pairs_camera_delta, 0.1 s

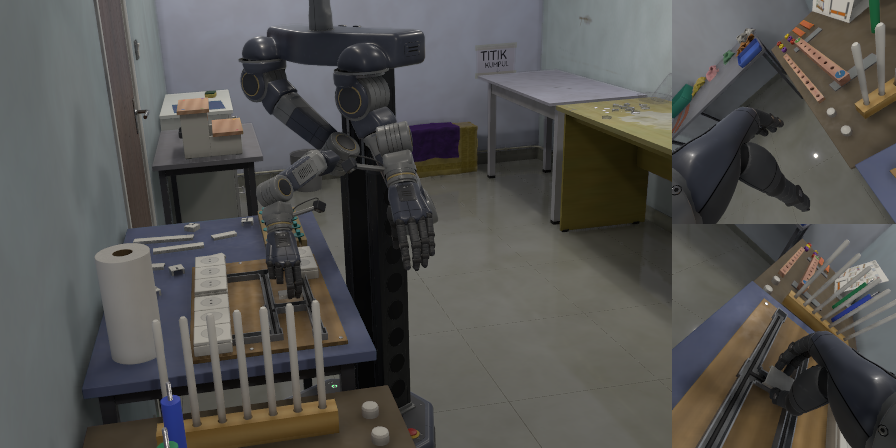R -100 153 1759, 6 95 32, 17 31 -94, 23, tips 15 27 125, 24 64 125, 6 64 125, -10 43 56, -22 41 51. L 134 59 1517, 6 94 32, -16 -31 94, 96, tips 15 12 123, 21 -106 124, 4 -106 125, -13 -107 122, -28 -104 102. Base. Camera 772, -6 -94 -33

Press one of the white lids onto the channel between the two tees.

R: position x=+0 y=+8 z=+0 rotation rx=+0.5 ry=-0.8 rz=-0.5 grip=-15 thumb thumb_x=+1 thumb_y=+19 thumb_z=-5 index index_x=-1 index_y=-9 index_z=-3 middle middle_x=+0 middle_y=-9 middle_z=-4 ring ring_x=+0 ring_y=+0 ring_z=+0 little little_x=+0 little_y=+0 little_z=+0 | L: position x=+0 y=+0 z=+0 rotation rx=-0.1 ry=+0.0 rz=-0.1 | base forward=+0 left=+0 turn_left=+0.0
